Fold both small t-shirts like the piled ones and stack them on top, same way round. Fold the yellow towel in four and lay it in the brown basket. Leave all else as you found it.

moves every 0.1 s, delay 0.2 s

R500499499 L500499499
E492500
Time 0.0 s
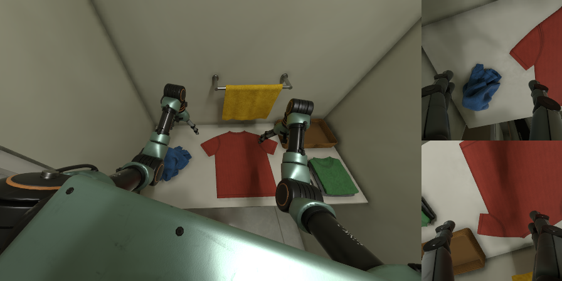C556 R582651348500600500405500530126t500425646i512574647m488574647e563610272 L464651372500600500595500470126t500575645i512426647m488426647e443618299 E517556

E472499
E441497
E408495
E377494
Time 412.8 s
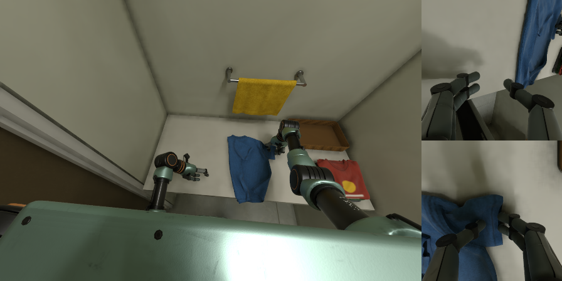C557 R597694355504600498594495467020t500481645i512518646m488518646e577610282 L488680312558582501582442502041t500529645i512472647m488471646e449629232 E505557

Rt500503501i500496500m500496500
R499502498499500498500t500504500i500496500m500496500
Rt500504500i500495500m500496500
R500501498t500504500i500495500m500496500
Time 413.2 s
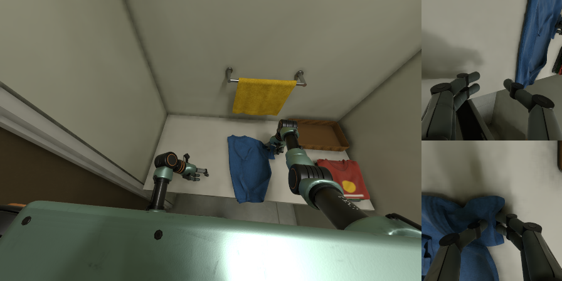C557 R597694355506600498594494466011t500485645i512513646m488514646e576610283 L488680312558582501582442502041t500529645i512472647m488471646e449629232 E505557

Rt500503501i500495500m500496500
Rt500503501i500495500m500495500
Rt500503501i500495500m500495500
Rt500504500i500495500m500495500
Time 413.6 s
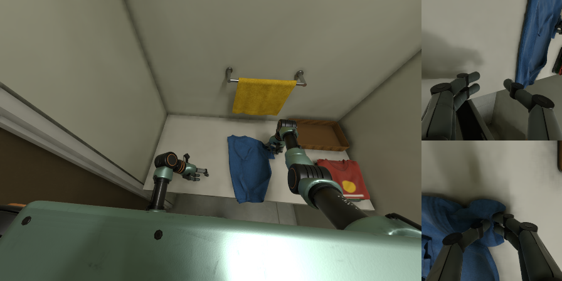C557 R596694355507600497594493466003t500489645i512509647m488510647e575610283 L488680312558582501582442502041t500529645i512472647m488471646e449629232 E505557

Rt500505500i500494500m500495500
Rt500501499i500493499m500494499
Rt500500499m500493499
R501503497t500513494i500488494m500490495
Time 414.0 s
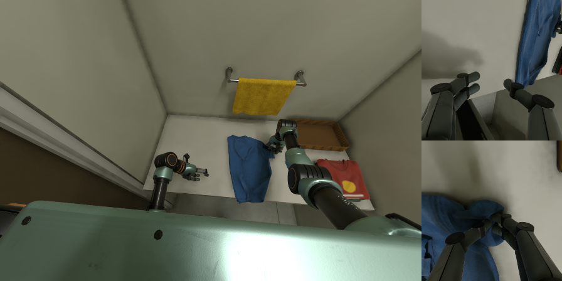C557 R596693355507600497594493466000t500491646i512506648m488506647e575610283 L488680312558582501582442502041t500529645i512472647m488471646e449629232 E505557

Rt500524488i500481490m500483491
R499500498500499500500t500533481i500475485m500477486
R498496497t500532480
R496490497500498501500
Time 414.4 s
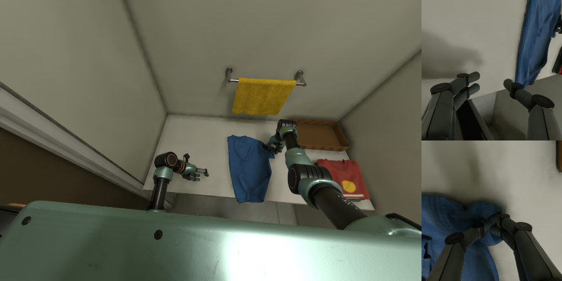C557 R596693355507600497594492466000t500491646i512504647m488504647e575610283 L488680312558582501582442502041t500529645i512472647m488471646e449629232 E505557

R494483497500497501500
R492480498501497501500
R489480498501496501500
R487482498500496501500
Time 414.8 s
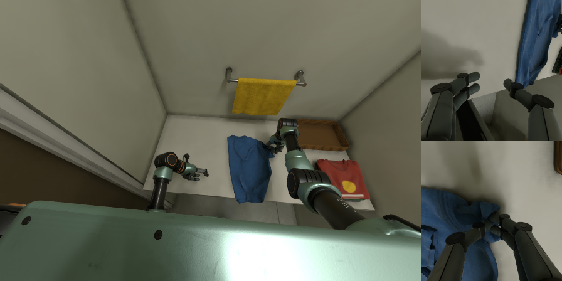C557 R594689354506600498595493470000t500492646i512504647m488504647e575612280 L488680311558582501582442502041t500529645i512472647m488471646e448629231 E505557

R486483498500495501500
R486485497500495501500
R485486497500495501500
R483487498500495501500t500530481
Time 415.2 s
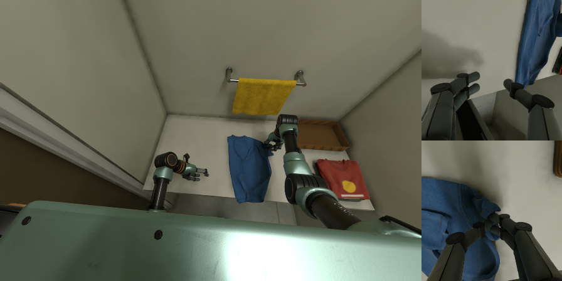C557 R589682354505600499597495476000t500492646i512504647m488504647e573615277 L488680311558582501582442502041t500529645i512472647m488471646e448629231 E505557

R482488498500494501500
R482490497500494501500
R481491498500494502500
R481493497500494502500
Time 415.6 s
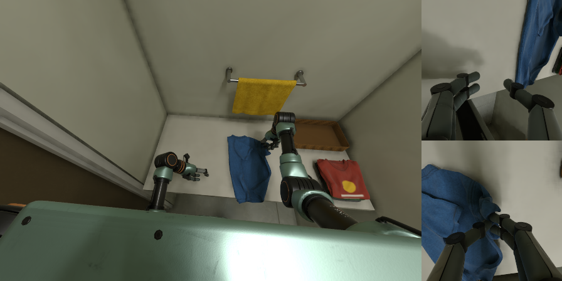C557 R583677353504600500599496483000t500492646i512504647m488504647e570617275 L488680312558582501582442502041t500529645i512472647m488471646e448629231 E505557

R480494497500493502500
R479496497500493501500
R479498498500494501500
R479500498500494502500
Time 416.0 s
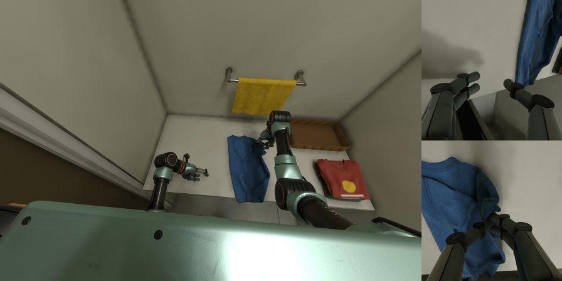C557 R574675353501600500600499493000t500492646i512504647m488504647e566618274 L488680312558582501582442502041t500529645i512472647m488471646e448629231 E505557

R480501498500494502500
R480503498500494502500
R481504498500494502500
R480506498500494503500
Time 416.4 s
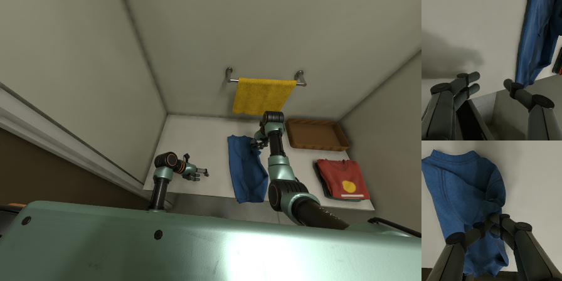C557 R566675352499600500600501501000t500492646i512504647m488504647e561619273 L488680312558582501582442502041t500529645i512472647m488471646e449629231 E505557

R481507498500494503500
R481508498500494502500
R482510498500494502500
R483511498500494503500
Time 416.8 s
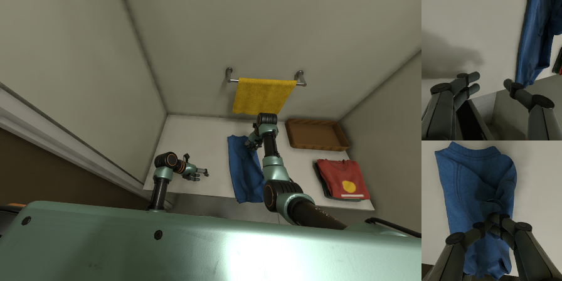C557 R558678352495600499599505510000t500492646i512504647m488504647e556619273 L488680312558582501582442502041t500529645i512472647m488471646e449629231 E505557

R484512498499494503500
R485512499499494503500
R485513499500494503500
R487511499500495503500
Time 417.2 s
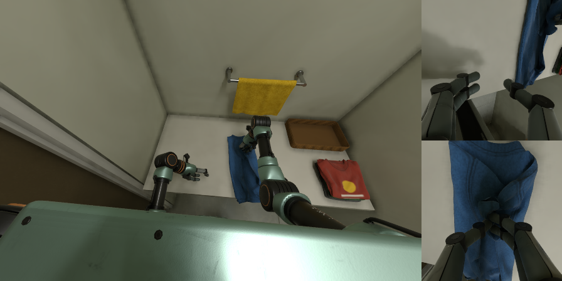C557 R551683352492600498598508519000t500492646i512503647m488504647e553619273 L488680312558582501582442502041t500529645i512472647m488471646e449629231 E505557

R490508498500496502500
R495504499
hold
R500499499
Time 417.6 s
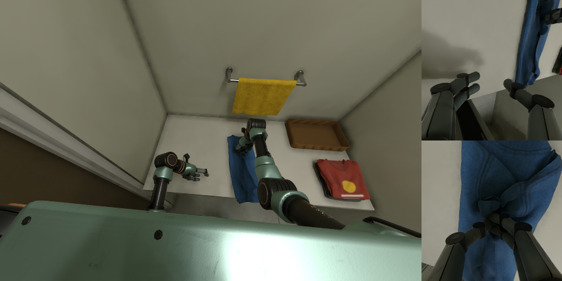C557 R546688352489599497596512525000t500492646i512503647m488504647e552618275 L488680312558582501582442502041t500529645i512472647m488471646e449629231 E505557

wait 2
R499499499500500502500t500526484i500480488m500481489
R498498499499500504500t500510493i500496495m500497495
R498497498499501504500t500490499i500515499m500515499
R497497498499501504500t500482500i500521500m500521500
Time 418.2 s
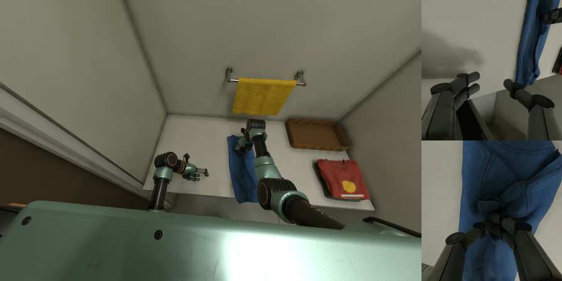C557 R546688352488599497596513525000t500492646i512503647m488504647e552618275 L488680312558582501582442502041t500529645i512472647m488471646e449629231 E505557

R497498498499501504500t500479501i500522500m500522501
R497497498499500504500t500487501i500514500m500513501
R497497498499501504500t500496500i500505500m500505500
R498498498499501504500
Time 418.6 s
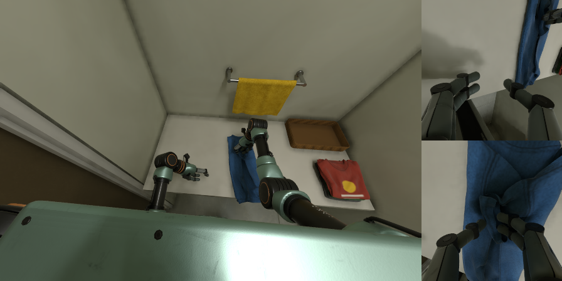C557 R545687351482598496595519524026t500478645i512520647m488521646e553618275 L488680312558582501582442502041t500529645i512472647m488471646e449629231 E505557

R498498498499501504500m500499500
R498498498499500504500
R497498499499501504500i500499500
R497498499499501504500
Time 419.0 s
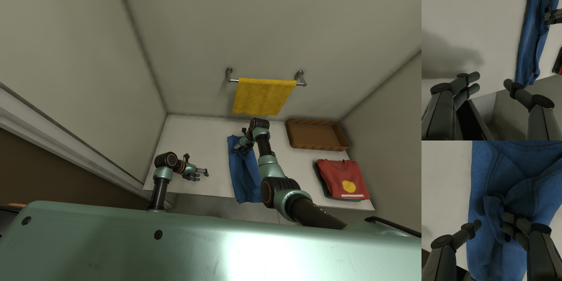C557 R543687351476597494594524522035t500474645i512526646m488526646e554618275 L488680312558582501582442502041t500529645i512472647m488471646e449629231 E505557

hold
hold
R500498499
hold
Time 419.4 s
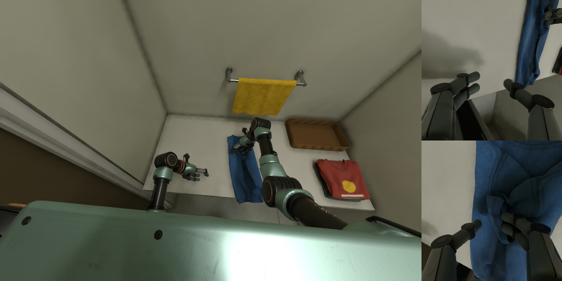C557 R542686351472596493593529521034t500474645i512525646m488525646e556617276 L488680312558582501582442502041t500529645i512472647m488471646e449629231 E505557

R500499498500500501500
R498499498
R495499498500500502500
R492499498499500504500
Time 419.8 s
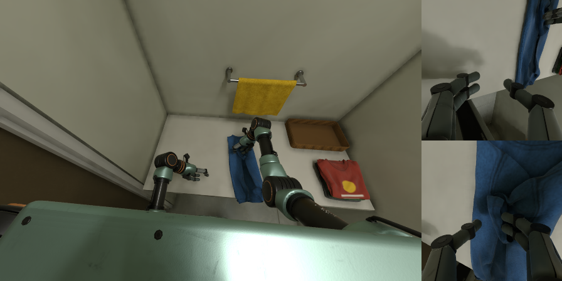C557 R542686351471596493593530521034t500474645i512525646m488525646e556617276 L488680312558582501582442502041t500529645i512472647m488471646e449629231 E505557

R491499497499500505500
R491498497499500505500
R490498497499500505500
R491498497499500504500
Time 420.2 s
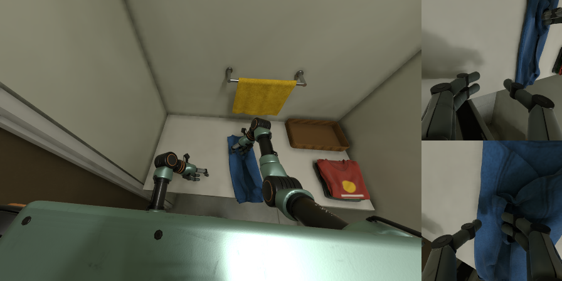C557 R540686350467594492592534521034t500474645i512525646m488525646e556617276 L488680312558582501582442502041t500529645i512472647m488471646e449629231 E505557

R492497498499500504500
R495494498
R498490499
R499489498
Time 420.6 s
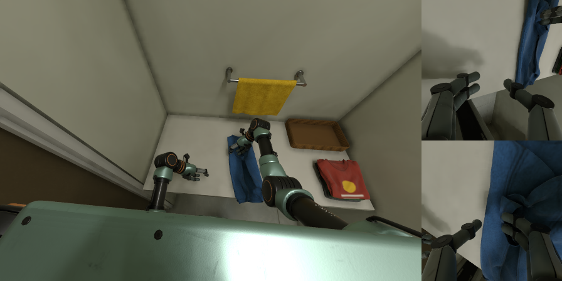C557 R536686349461592491589540520034t500474645i512525646m488525646e555617276 L488680312558582501582442502041t500529645i512472647m488471646e449629231 E505557

R500489498
R500489498
R500489499
R500491499
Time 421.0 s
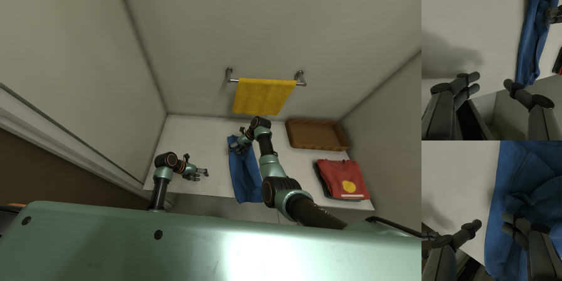C557 R535682349460591491589541520034t500474645i512525646m488525646e555618275 L488680312558582501582442502041t500529645i512472647m488471646e449629231 E505557

R500494499
hold
R499498499
hold
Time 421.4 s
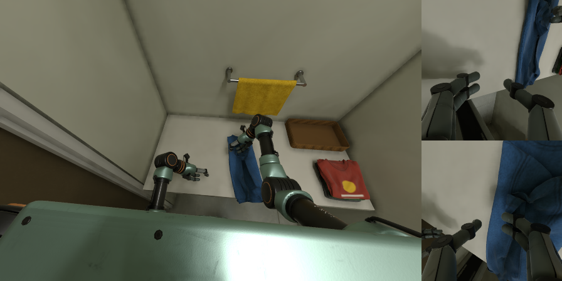C557 R535678349460591491589541520034t500474645i512525646m488525646e555618275 L488680312558582501582442502041t500529645i512472647m488471646e449629231 E505557

hold
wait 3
B500497501
B500487504
B500473508
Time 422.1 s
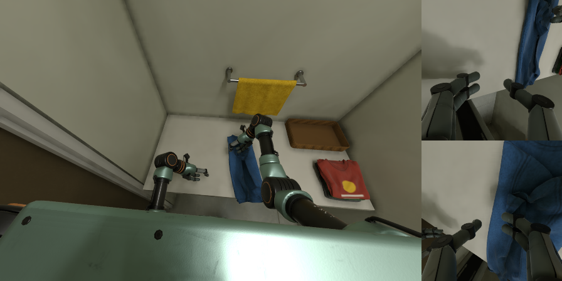C557 R535678349460591491589541520034t500474645i512525646m488525646e555618275 L488680312558582501582442502041t500529645i512472647m488471646e449629231 E505557

B500459513
B500448516
B500439518
B500436519
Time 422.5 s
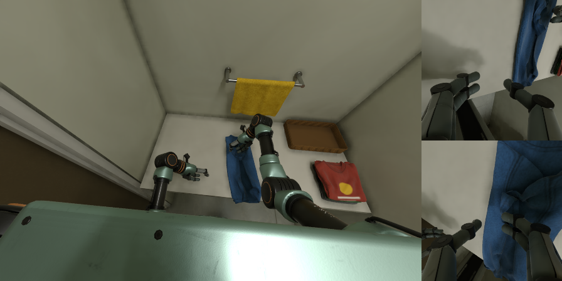C557 R536678349461591491589540520034t500474645i512525646m488525646e557618275 L490680311558581501581442502041t500529645i512472647m488471646e451629231 E505557

R500499499 B500437520
B500439520
B500446517
B500456513
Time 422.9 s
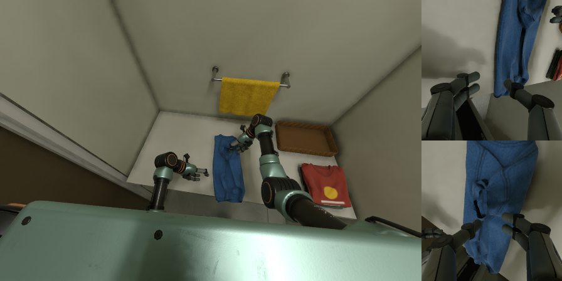C557 R535678349460591491589541520034t500474645i512525646m488525646e554618275 L488680312557582501582443502041t500529645i512472647m488471646e448629232 E505557

B500469509
B500484505
hold
hold
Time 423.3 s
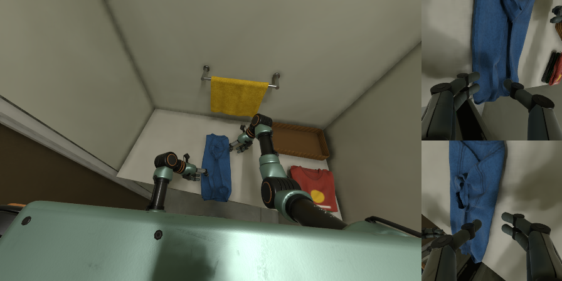C557 R534678349460591491589541520034t500474645i512525646m488525646e553618275 L487680312557582501582443502041t500529645i512472647m488471646e446629232 E505557

hold
hold
hold
hold
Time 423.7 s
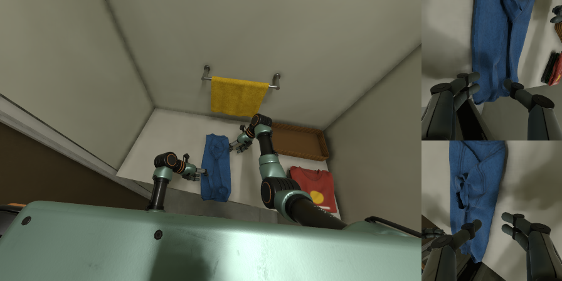C557 R535678349460591491589541520034t500474645i512525646m488525646e556618275 L489680311558582501582442502041t500529645i512472647m488471646e450629231 E505557

hold
hold
L498499500t500499500i500501500
R499499501503498500500t500502500i500499500m500499500 L498498506503502500500t500495500i500505500m500505500
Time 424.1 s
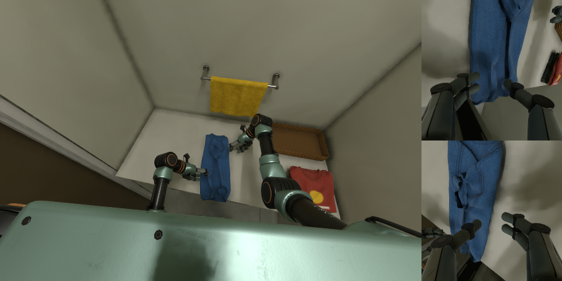C557 R535678349460591491589541520034t500474645i512525646m488525646e554618275 L488680312558582501582442502041t500529645i512472647m488471646e448629231 E505557

R499499503506496501500t500507498i500494499m500495499 L498497514507505501500
R499498504509495501500t500502500i500498500m500499500 L497496523510508502500
R499498506512494501500t500508498i500493499m500494499 L495496528513510502500t500497500
R498498506513493501500t500498501i500501501m500501501 L493496531514510502500t500492498i500506499m500505499
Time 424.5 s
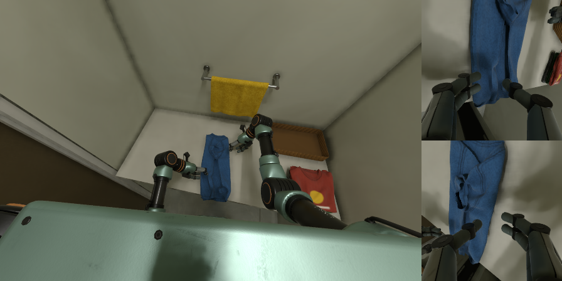C557 R535678350460591493588540524031t500476645i512524646m488524646e555618274 L488680314557582503582443497034t500526645i512475647m488474646e448630233 E505557

R497499506513492502500 L493495532514511502500t500499500i500501500m500501500
R497499507513492502500m500502501 L495495531514511502500t500501500
R498499507512493501500i500502500 L496496530514510502500
R498499507513493501500 L497497531515510502500
